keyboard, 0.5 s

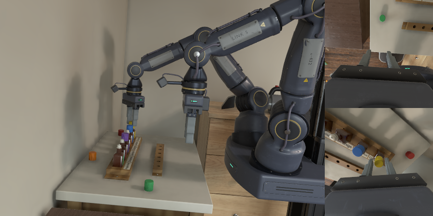R -107 287 1241, 0 100 0, -57 0 82, 34. L 91 210 796, 0 100 0, 3 0 100, 46. Base. Camera 383, 1 17 99, 100 -8 0

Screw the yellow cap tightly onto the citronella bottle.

R> q39 x15
